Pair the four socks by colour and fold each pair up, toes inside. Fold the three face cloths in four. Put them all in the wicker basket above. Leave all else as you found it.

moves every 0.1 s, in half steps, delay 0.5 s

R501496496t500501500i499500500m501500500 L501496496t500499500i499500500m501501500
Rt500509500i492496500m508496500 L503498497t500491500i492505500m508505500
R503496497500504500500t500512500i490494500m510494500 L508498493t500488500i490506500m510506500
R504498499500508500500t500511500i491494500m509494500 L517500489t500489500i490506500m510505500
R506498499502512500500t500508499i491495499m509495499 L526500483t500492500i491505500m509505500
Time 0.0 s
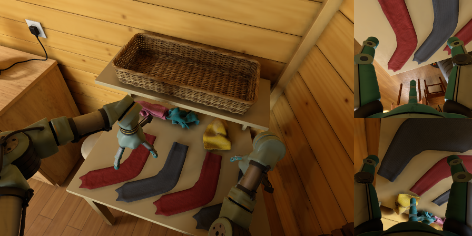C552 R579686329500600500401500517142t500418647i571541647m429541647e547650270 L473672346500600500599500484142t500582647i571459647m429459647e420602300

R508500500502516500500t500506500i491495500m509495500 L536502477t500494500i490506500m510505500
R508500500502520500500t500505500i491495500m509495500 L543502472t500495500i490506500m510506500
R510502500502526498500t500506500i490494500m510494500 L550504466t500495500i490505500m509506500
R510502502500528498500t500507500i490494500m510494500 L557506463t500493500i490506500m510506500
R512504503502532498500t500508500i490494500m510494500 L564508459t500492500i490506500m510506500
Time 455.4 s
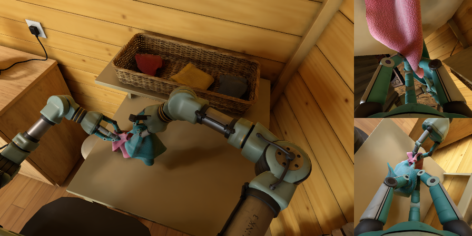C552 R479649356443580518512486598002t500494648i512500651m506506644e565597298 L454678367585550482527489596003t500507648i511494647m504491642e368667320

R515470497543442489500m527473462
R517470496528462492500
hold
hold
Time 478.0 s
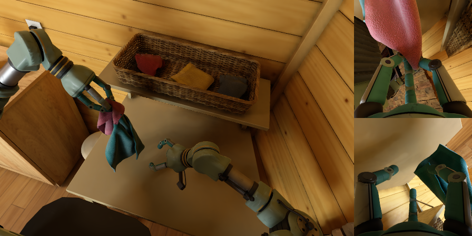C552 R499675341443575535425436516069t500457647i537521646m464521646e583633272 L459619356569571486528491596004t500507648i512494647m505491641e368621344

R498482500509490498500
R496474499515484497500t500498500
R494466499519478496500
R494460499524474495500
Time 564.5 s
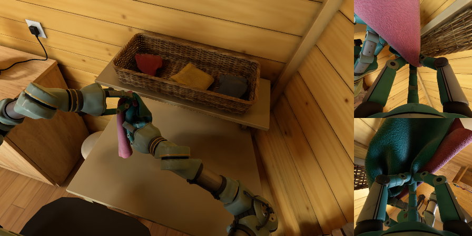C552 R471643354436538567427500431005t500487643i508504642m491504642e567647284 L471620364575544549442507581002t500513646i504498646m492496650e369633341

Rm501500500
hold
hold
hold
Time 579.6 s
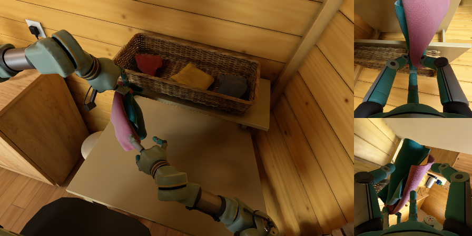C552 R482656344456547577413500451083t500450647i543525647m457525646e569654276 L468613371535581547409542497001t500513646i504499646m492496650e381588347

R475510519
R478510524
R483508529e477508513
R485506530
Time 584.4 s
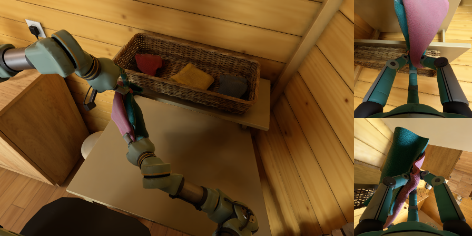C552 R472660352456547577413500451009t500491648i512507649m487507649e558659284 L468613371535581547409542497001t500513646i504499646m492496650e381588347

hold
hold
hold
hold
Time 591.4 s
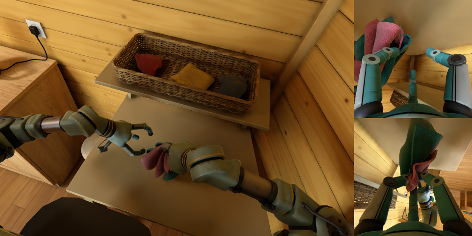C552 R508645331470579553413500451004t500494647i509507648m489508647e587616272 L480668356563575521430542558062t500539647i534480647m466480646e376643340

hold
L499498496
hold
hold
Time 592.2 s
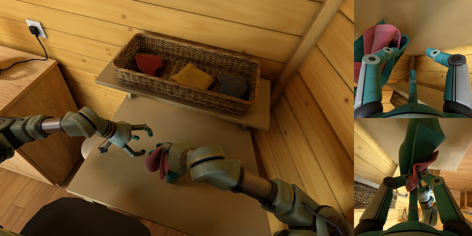C552 R508645331470579553413500451004t500494647i509507648m489508647e587616272 L480669356563575521430543558062t500539647i534481647m466480646e376644340

L474478496
hold
L495494497
hold
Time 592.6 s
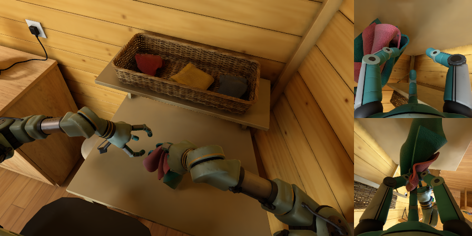C552 R508645331470579553413500451004t500494647i509507648m489508647e587616272 L479669355563575521430543558062t500539647i534481647m466480646e375643339

hold
L482486496
L466474495
L456466495
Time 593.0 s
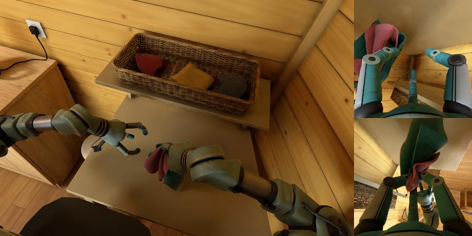C552 R507645331470579553413500451004t500494647i509507648m489508647e587616272 L475665355563574522430543558062t500539647i534481647m466480646e371641339

L456466495
R496494499 L462472494
R498494502 L469478493500502500500
R495490503 L477484491502504498500
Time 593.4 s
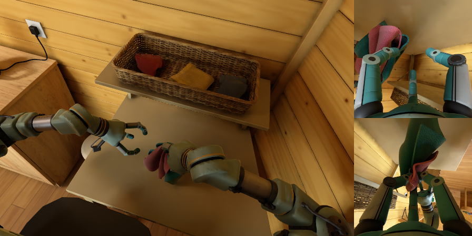C552 R508645331470579553413500451004t500494647i509507648m489508647e587616272 L475665355563575521430543558062t500539647i534481647m466480646e371640339

R495490505 L482486490504506499500
R493486505 L482488490509510498500
R490486506 L482490490511514496500
R490484508 L484490490516520493500
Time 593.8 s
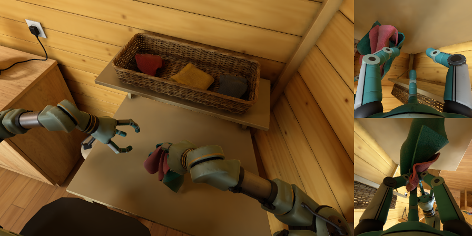C552 R507645331470579553413500451004t500494647i509507648m489508647e587616272 L468660354563574522430542558062t500539647i534481647m466480646e364636338

R488482508 L484492490518522494500
R490482510 L484492488520526492500
R490480510 L484492488523528491500e469520471
R489480512 L486492489524530491500e469520471
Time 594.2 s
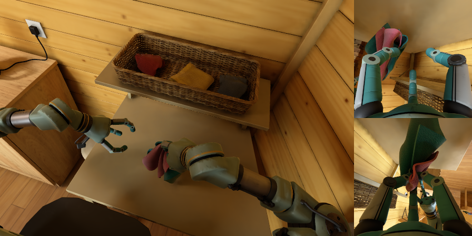C552 R507644332470579553413500451004t500494647i509507648m489508647e586615273 L465658353564574521432542561062t500539647i534481647m466480646e360634336

R487478512 L486492489527532489500
R487480512 L486492489529532490500
R488480510 L486494489529534490500
R488478510 L488494489529534490500
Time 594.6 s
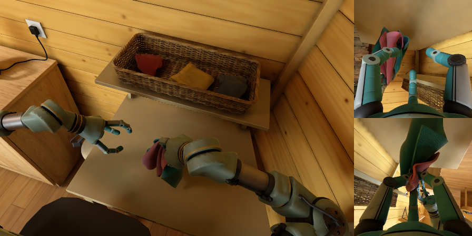C552 R505642334470579553413500451004t500494647i509507648m489508647e585613275 L462657352569569520442538572062t500539647i534481647m466480646e354635333

R490478510 L490494490529534490500
R489480512 L490494490527534489500
R489480512 L491494492527532489500
R490482510 L491496492526532491500
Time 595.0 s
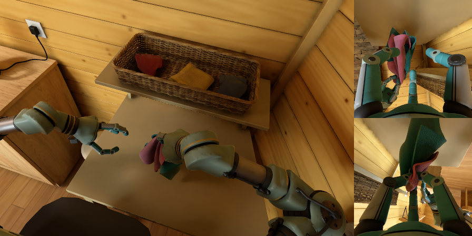C552 R503639336470579553413500451004t500494647i509507648m489508647e583611279 L460656350576563517458529586062t500539647i534481647m466480646e349638328

R490482508 L493494492524530491500
R492484507 L493494492522528492500
R492486507 L493496492520524492500
R495488505e491502512 L495496493518520494500
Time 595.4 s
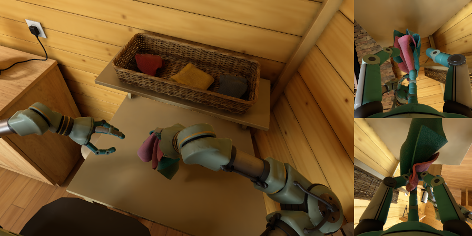C552 R502636338470579553413500451004t500494647i509507648m489508647e581609281 L458655348582556511477516596062t500539647i534481647m466480646e344639323

R495490503 L495496495515518495500
R496490501 L497496495511514496500
hold
R498494500 L501498496504504499500
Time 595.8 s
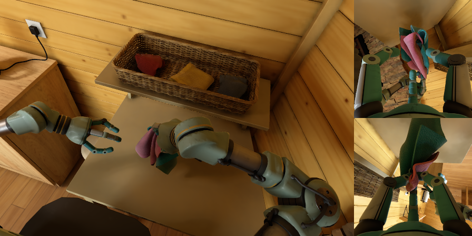C552 R500633340470579553413500451004t500494647i509507648m489508647e580607284 L457654347586551503494503600062t500539647i534481647m466480646e342639321

hold
hold
hold
hold
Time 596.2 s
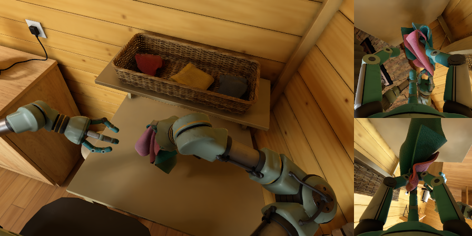C552 R499632341470579553413500451004t500494647i509507648m489508647e578606285 L456654347588548498505494600062t500539647i534481647m466480646e342640320

hold
hold
L503496497
hold
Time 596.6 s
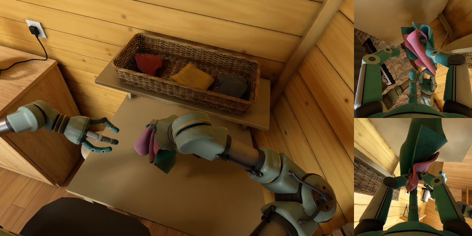C552 R499631342470579553413500451004t500494647i509507648m489508647e578606286 L456654347588547498507492599062t500539647i534481647m466480646e342641320

hold
L500498498
hold
hold
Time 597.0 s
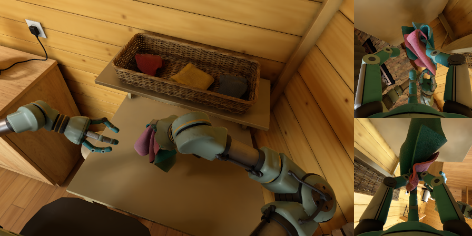C552 R499631342470579553413500451004t500494647i509507648m489508647e578606286 L456654347588547498507492599062t500539647i534481647m466480646e342641320

hold
hold
hold
hold
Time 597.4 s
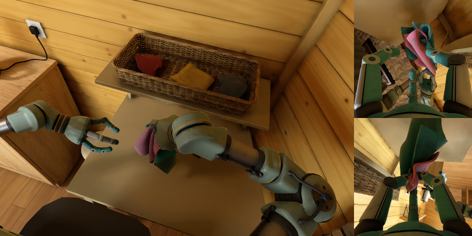C552 R499631342470579553413500451004t500494647i509507648m489508647e578606286 L456654346588547498507492599062t500539647i534481647m466480646e342641320

hold
hold
hold
hold
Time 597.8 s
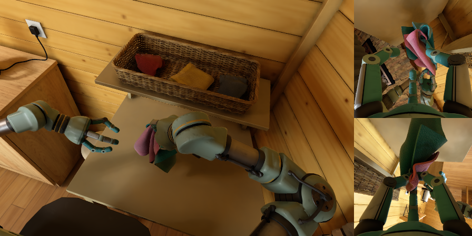C552 R499631342470579553413500451004t500494647i509507648m489508647e578606286 L456654347588547498507492599062t500539647i534481647m466480646e342641320

hold
hold
hold
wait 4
R501496496500502500500 L503496497t500495500i496503500m504502500
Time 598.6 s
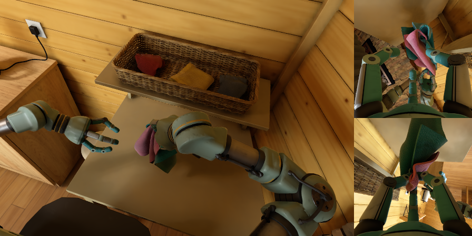C552 R499631342470579553413500451004t500494647i509507648m489508647e578606286 L456654347588547498507492599062t500539647i534481647m466480646e342641320

R500496498500506500500 L503496495500500498500
R500496498500510500500 L508494493499498496500t500495500i496502500m504502500
R498498498502516500500 L510494494499496494500t500497499i495502499m504503499
R498498498500522500500 L512492492500494492500t500489497i486508495m514508496
R498498498500528500500 L514490491500492492500t500497499i496502499m503502499
R498496500500532500500 L519490488498492489500t500503501i503498501m497499501
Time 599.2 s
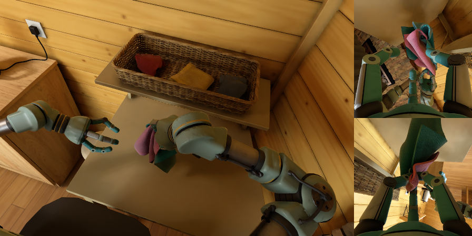C552 R499631342470579553413500451004t500494647i509507648m489508647e578606286 L456654347588547498507492599060t500538647i533481647m467481646e342641320

R498496500500536498500 L521490488498490489500t500506502
R498496502500540500500 L523490487499490487500
R498496502500542500500 L523486487499488485500
R496496501502544500500 L525486487499488485500
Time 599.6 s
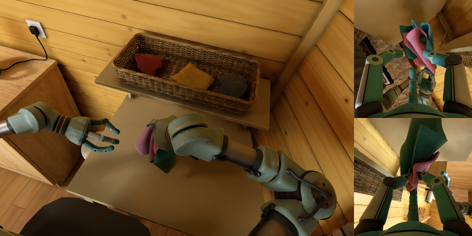C552 R499631342474579556409500458004t500494647i509507648m489508647e577604287 L458653346589545499505492600044t500530645i525485645m474485645e342642319

R496498499500546498500 L526486485497488485500
R498498500500548498500 L526486485497488485500
R498498502500548500500e446444531 L526486485498488483500
R497496503502546500500 L526486485499488484500
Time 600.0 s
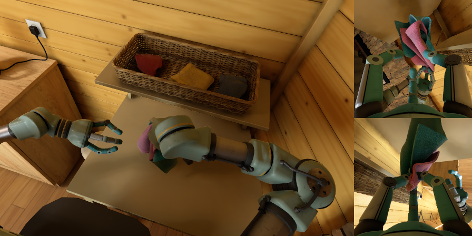C552 R499631342486579559403500477004t500494647i509507648m490508647e573597290 L461652345592539504499493600049t500533647i527484646m472484646e343645319

R498496502502546500500 L528486486499488484500
R498496502500544500500 L525488487499488485500
R498496502500542500500 L523488487499490487500
R498498502500538500500 L521488488499490487500
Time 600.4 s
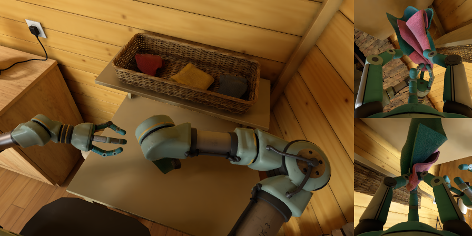C552 R498631343502579561400501502004t500494647i509506647m490508647e566587295 L465650343594532509492495600049t500533647i528484646m471484646e345649317

R498498500500534500500 L519488490498490489500
R498498500500528500500 L517490489498492489500
R500496500502524500500 L514492491500494492500
R500496498502518500500 L512494492499496494500
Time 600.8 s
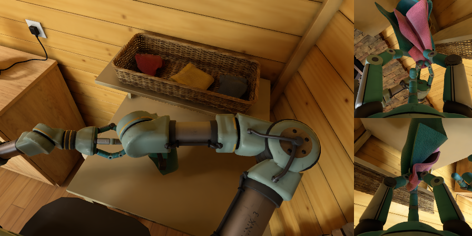C552 R498631344518579559404501528004t500494647i510506647m490508647e557577299 L469648341596523516485497599049t500533647i528484646m471484646e349657315

R500496498500512500500 L510494494
hold
hold
hold
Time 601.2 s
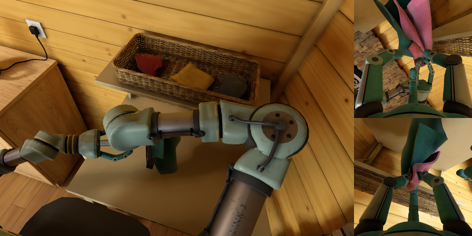C552 R498631344529579554412501547004t500494647i510506647m490508647e548569301 L472646340596517521479499598049t500533647i528484646m471484646e353664312

hold
hold
R503498497
hold
